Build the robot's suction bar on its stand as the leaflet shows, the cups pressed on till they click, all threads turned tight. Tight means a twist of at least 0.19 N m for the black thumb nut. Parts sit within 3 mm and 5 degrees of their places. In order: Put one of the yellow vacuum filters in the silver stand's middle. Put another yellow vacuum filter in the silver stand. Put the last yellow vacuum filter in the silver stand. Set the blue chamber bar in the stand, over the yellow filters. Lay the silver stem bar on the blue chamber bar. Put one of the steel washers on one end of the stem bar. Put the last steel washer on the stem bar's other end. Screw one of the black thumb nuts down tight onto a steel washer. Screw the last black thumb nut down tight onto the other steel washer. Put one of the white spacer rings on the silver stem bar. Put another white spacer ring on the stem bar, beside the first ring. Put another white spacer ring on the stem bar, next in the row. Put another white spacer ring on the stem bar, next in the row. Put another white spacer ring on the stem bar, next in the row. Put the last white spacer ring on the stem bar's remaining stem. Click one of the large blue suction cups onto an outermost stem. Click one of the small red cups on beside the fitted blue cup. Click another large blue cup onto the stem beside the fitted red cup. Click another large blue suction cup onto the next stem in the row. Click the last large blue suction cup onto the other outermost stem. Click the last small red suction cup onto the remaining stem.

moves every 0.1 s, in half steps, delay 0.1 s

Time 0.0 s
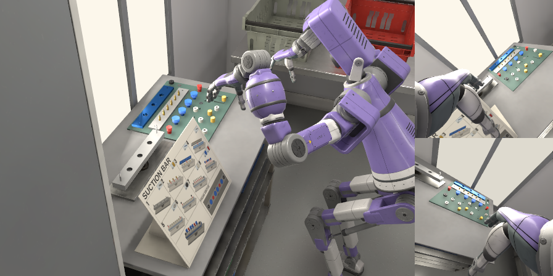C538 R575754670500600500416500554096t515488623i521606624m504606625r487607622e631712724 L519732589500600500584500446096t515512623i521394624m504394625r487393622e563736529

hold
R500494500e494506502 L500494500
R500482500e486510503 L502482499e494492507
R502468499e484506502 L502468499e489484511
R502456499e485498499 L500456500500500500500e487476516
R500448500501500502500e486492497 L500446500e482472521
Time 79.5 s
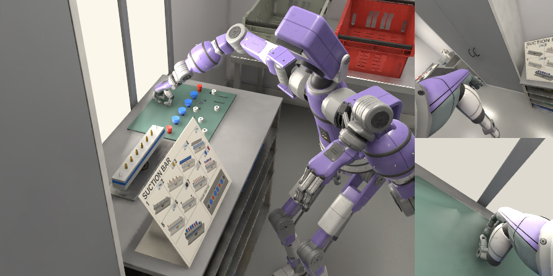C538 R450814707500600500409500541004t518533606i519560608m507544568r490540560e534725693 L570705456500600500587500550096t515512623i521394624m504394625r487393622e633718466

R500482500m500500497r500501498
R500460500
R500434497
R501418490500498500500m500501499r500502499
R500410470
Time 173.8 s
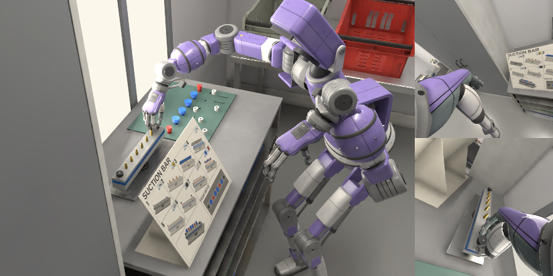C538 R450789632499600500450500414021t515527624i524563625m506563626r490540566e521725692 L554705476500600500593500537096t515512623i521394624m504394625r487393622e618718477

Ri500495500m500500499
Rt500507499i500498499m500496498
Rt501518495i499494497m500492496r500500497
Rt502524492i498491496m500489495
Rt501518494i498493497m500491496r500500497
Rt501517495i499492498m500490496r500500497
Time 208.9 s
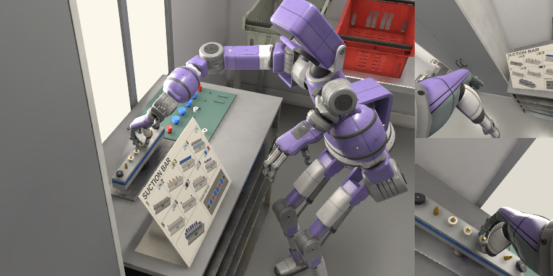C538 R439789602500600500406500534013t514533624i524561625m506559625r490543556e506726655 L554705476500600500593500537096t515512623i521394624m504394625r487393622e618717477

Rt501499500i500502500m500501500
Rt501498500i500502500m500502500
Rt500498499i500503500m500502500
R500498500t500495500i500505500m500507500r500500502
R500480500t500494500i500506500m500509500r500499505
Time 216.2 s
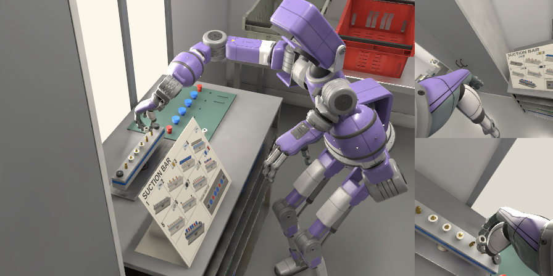C538 R443778613501600500406501535012t515533624i524562625m507559626r490543556e508720667 L554705476500600500593500538096t515512623i521394624m504394625r487393622e618717477

R498512499
hold
hold
R500500500
hold
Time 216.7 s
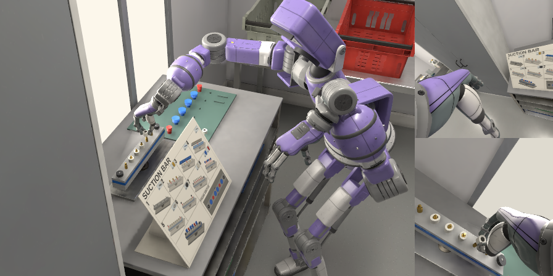C538 R443781612500600500406500534012t515533624i524562625m507559626r490543556e508721666 L554705476500600500593500537096t515512623i521394624m504394625r487393622e618717477

hold
R502510501
R502518501
R502522501t500510497r500501500
R502524501
R500524500
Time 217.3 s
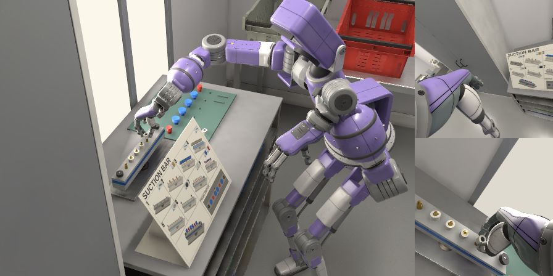C538 R443785613501600500406501534012t515533624i524562625m507559626r490543556e508723666 L554705476500600500593500537096t515512623i521394624m504394625r487393622e618717477

R500522500
R500514500
hold
hold
R500502500t500508498i500496499m499496498
Rt500503499i500499499m500498499
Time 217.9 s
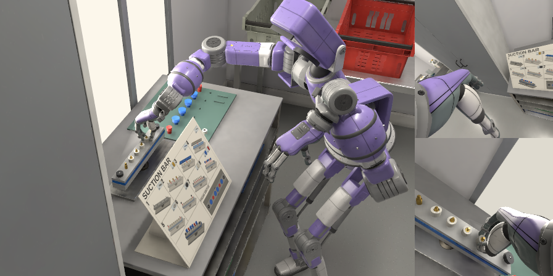C538 R443789613500600500406500534012t515533624i524562625m507559626r490543556e508725666 L554705476500600500593500537096t515512623i521394624m504394625r487393622e618717477

Rt500499500i500501500m500501500
Rt500499500i500501500
Rt500498500i500502500m500502500
R500498500t500498500i500503500m500503500
R500482500500498500500t500495500i500506500m500507500r500499502
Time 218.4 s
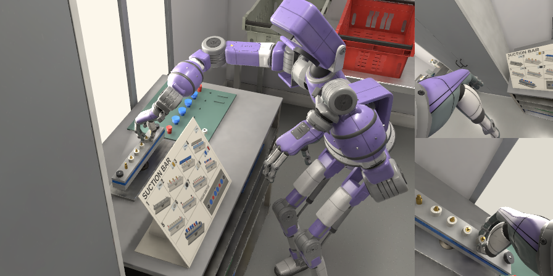C538 R443789613500600500406500534017t515530624i524564625m506561626r490543556e508725666 L554705476500600500593500537096t515512623i521394624m504394625r487393622e618717477

R504464505500494500500t500494500i500507500m500510500r500499505
R518452520500482500500t500495500i500504500m500507500r500499505e515472546
R536456539500472500500r500499505e527472574
R549474555500466500500r500499505e541486593
R555496564500464500500r500498504e552498598
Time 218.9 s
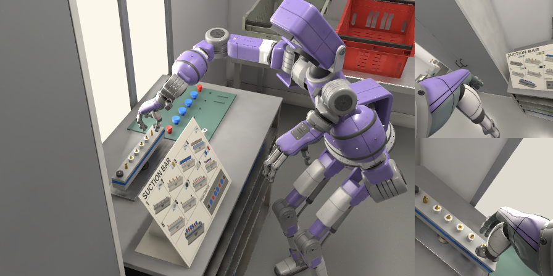C538 R448779618500600500402500519031t515524624i524570625m506570626r490542562e511720675 L554705476500600500593500537096t515512623i521394624m504394625r487393622e618718477

R559508567498464499500r500499503e560504594
R560510568498464499500e567504589
R560512568501466498500
R562514569501466498500
R560514565499464497500
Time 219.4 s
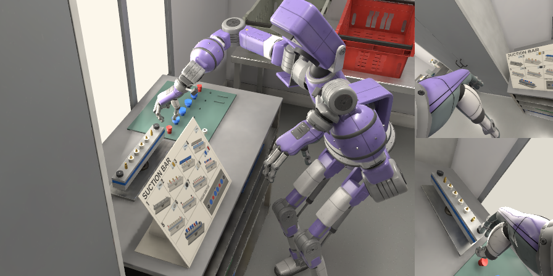C538 R464781636499600500401500487031t515524624i524570625m506570626r490540566e528721700 L554705476500600500593500537096t515512623i521394624m504394625r487393622e618718477

R560512568498464499500
R560510568500464500500
R560512568500464500500
R557522563501464498500
R552536559499468497500
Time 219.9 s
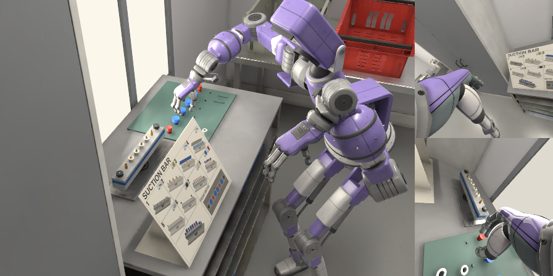C538 R480785654499600500411499455031t515524624i524570625m506570626r490540566e552722716 L554705476500600500593500537096t515512623i521394624m504394625r487393622e618718477

R537554545498480499500e545504516
R524564529500492500500e520508506 Le494502501
R513554513
R504536505
R500522500
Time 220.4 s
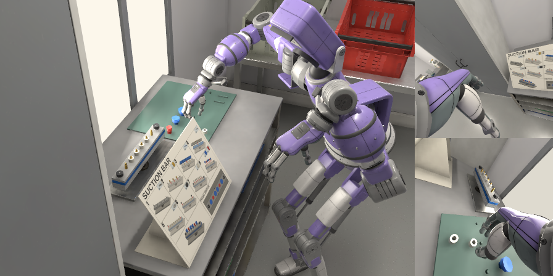C538 R488798662500600500417500444031t515524624i524570625m506570626r490540566e562723720 L554705476500600500593500537096t515512623i521394624m504394625r487393622e617718477

R500512500
R500506500
hold
hold
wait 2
R497510493
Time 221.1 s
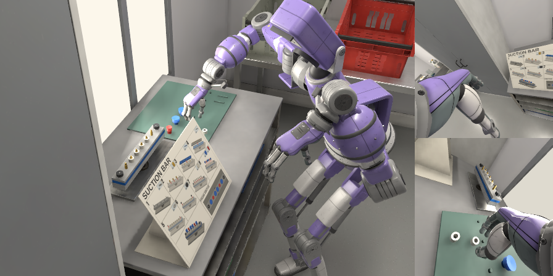C538 R488801662500600500417500444031t515524624i524570625m506570626r490540566e561723719 L554705476500600500593500537096t515512623i521394624m504394625r487393622e617718477

R496522488
R495530489
R497530493t500503500i500498500m500496499
R499526497t500505500i500496500m500494499
R500522500t500505500i500496500
